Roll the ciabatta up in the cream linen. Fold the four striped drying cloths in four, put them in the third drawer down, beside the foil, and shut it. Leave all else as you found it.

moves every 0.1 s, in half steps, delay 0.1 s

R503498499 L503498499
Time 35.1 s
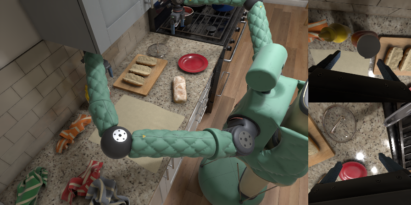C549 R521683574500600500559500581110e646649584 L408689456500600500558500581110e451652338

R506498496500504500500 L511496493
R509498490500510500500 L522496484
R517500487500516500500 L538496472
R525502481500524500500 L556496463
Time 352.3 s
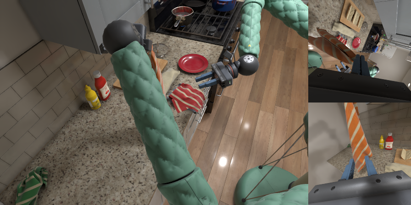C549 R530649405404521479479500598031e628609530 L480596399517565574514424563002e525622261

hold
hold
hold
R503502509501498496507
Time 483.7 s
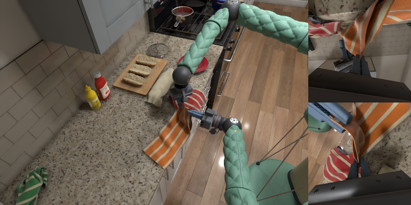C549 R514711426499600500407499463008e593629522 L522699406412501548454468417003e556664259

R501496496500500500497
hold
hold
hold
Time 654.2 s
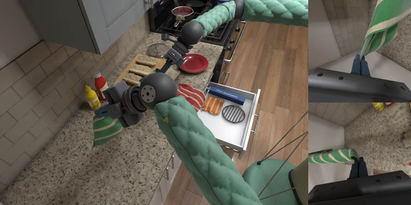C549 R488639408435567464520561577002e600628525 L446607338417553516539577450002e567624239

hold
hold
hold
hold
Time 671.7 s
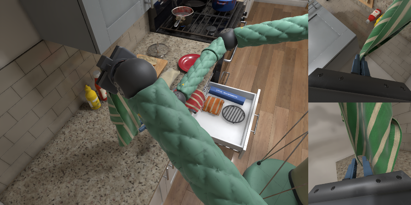C549 R463674367421508440439501580010e588657497 L450585368445537575446553434002e564608241

R502496501499500502496
hold
R504498501500500500497
hold
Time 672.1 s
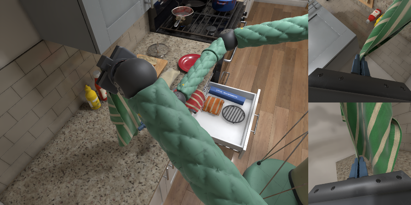C549 R463674367421507440439500580002e589658497 L450585368445537575446553434002e564608241

hold
hold
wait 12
R508494509504504499500 L505498497499498497500
R515494519511506499500e484454512 L505502491500494494500
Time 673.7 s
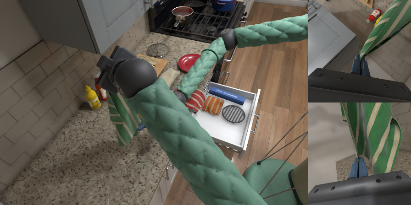C549 R463674368420508441440500580002e588656498 L450586367445538574447553434002e564608241

R524492531520510498500e478424522 L507508485501490490500
R531490539525514495500e479408527 L508512482500488485500
R538486544529518495500e479402525 L511514478499488483500
R540486546531518495500e483408520 L512516475499486483500
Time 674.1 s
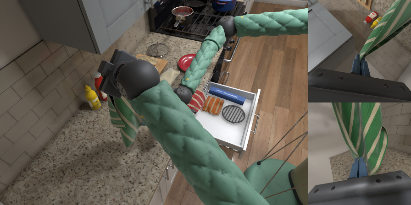C549 R470673375415519451449487585002e586637506 L451589363443544570459558430002e565606238

R540484546531518495500e487418515 L512518475499486483500
R540480546531518495500e487420508 L513520473499484483500
R542480545532518493500 L515522473500484481500
R545478544532516491500 L517520472502482482500
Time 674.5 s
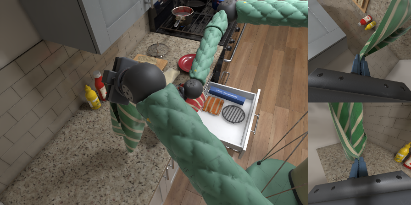C549 R478670385410532469459469586002e585619511 L454594357442552563475562426002e568605234

R546476540531510487500 L519518473502482482500
R550470541531506483500e496412505 L520522471504480480500
R550466539531504483500 L522522471504478480500e504504495
R552462540531504483500 L524524470504476480500e504500495
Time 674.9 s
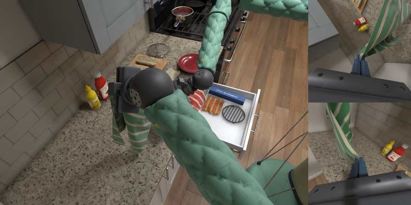C549 R489664394413547483459454579002e586601514 L457599350441558555496567425002e571605230

R553456538531504481500 L525522468502478480500e504498495
R555458537531502481500 L529530469503478478500e504506495
R553454532531502481500 L529526467505478478500e504508495
R552450527531504481500 L531528468504478480500e507508492
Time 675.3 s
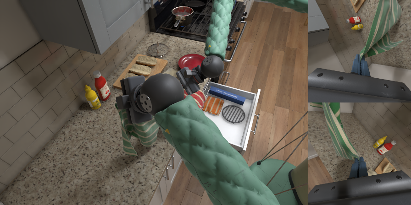C549 R500655403421561497454442567002e589582515 L463605343442566547519568429002e574605225

R551450518529502482500e498440480 L531530470504476480500e506506494
R553450513525500481500e500448481 L535532469505476478500
R552450508519500481500e503452484 L539534470507476477500
R551444504515498480500 L543532472507474477500
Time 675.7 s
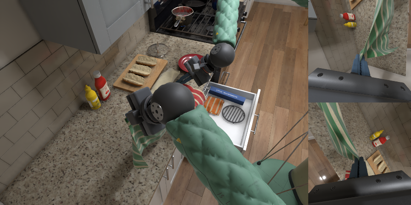C549 R511645406430570510446438557002e591568514 L470613336445573540542566437002e578605220

R554444501515496480500 L544536468507474479500
R555440499515496480500 L548540469507474479500
R554442494512496481500e505454485 L550542470507474477500
R551446493510496482500e504458482 L546538473507476479500
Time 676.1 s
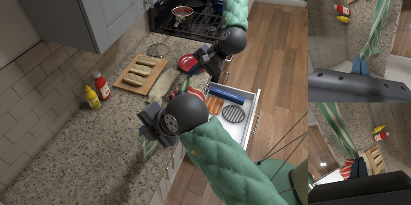C549 R522633405441579516435441549002e594557512 L479622329450580534564560452002e584608214

R538456493509498486500 L536528478505482485500
R527468494506498489500 L526520485504488489500
R513484498 L514508496
R505494504501500498500 L505500504501498498500
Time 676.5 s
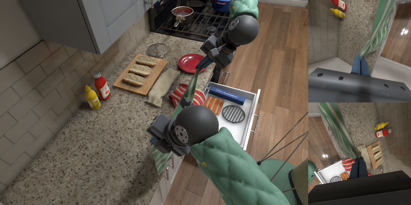C549 R528627404447582519430445545002e596551511 L485628325454583532573556460002e587609211

L503496505
hold
hold
R504496499
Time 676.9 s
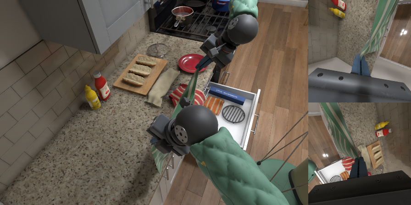C549 R528627404447583519430445545002e595551510 L485628325454583531573555460002e587609211

hold
hold
hold
L501498504
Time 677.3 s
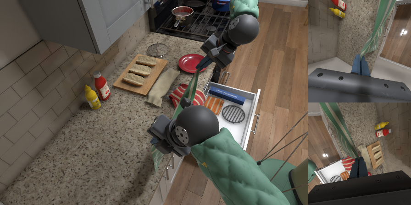C549 R528627404447583519430445545002e595551510 L485628325454583531573556460002e587609211

hold
L503496503
hold
hold
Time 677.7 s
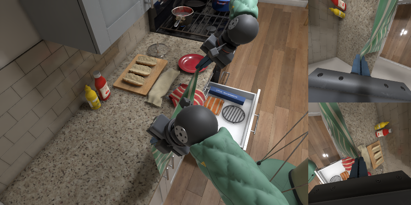C549 R528627404447583519430445545002e595551510 L485628325454583531573556460002e587609211

hold
hold
hold
hold
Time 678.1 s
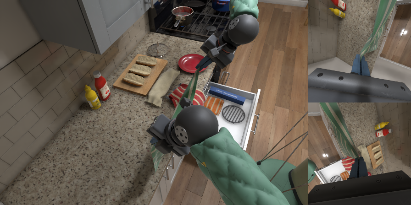C549 R528627404447583519430445545002e595551510 L485628325454583531573556460002e587609211

R503502503 L503500503
R503512503e492522493 L503510503e491518510
R504526501e492536493 L503524503e491532510
R502536501e492548493 L501536503e491544510
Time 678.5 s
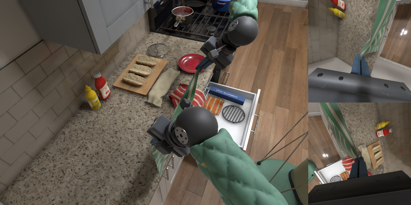C549 R528630404447583519430445545002e595554510 L485631325454583531573556460002e587612211

R501546503e491554495 L501546503e491550510
R501552503e489556496 L504552501e493554508
R503542503e491550495 L504542501e493548508
R504536501e493548496 L503534503e491546510
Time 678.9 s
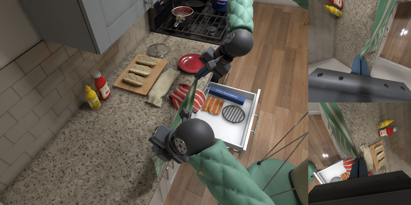C549 R528641404447583519430445545002e595564510 L485642325454583532573556460002e587622211

R506538502e493550496 L503536503e490548512
R504536501e491550495 L503536503e491548510
R503536503e491548495 L504536501e491546510
R501534503e493544496 L504532501e491542510
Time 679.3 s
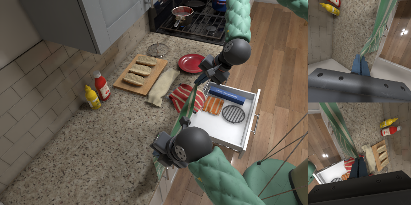C549 R528650404447583519430445545002e595573510 L485651325454583531573556460002e587631211

R501536503e493546496 L501534503e491542510
R504538501e491548495 L501536503e491544510
R504534501e493546496 L503534503e491544510
R504534501e493546496 L503534503e491544510
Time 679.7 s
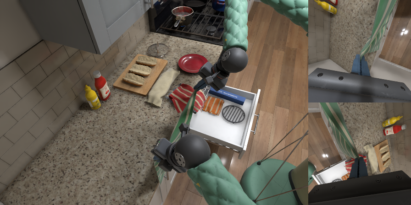C549 R528658404447583519430445545002e595581510 L485659325454583531573556460002e587639211

R503534503e493548496 L504534501e491546510
R503526503e495542496 L504526501e491542510
R501512503e496528494 L503512503e491528510
L503498503
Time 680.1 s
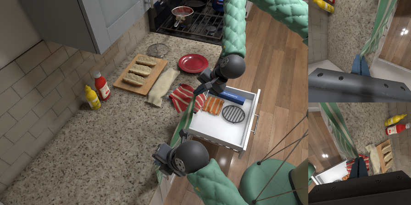C549 R528664404447583519430445545002e595588510 L485665325454583531573556460002e587647211

R504498501
hold
hold
hold
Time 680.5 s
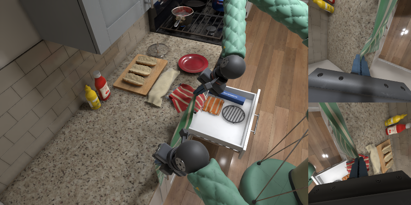C549 R528664404447583519430445545002e595588510 L485665325454583531573556460002e587646211

hold
hold
hold
hold
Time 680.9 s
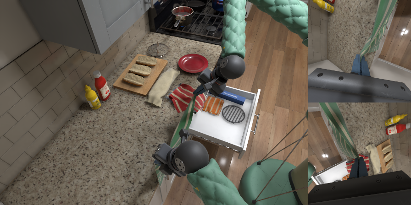C549 R528664404447583519430445545002e595588510 L485665325454583531573556460002e587647211

hold
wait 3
R501508504499500497500 L500506500499500497500
R498518506497498495500 L500518500497500495500
R495530509494498492500 L495530503494500492500
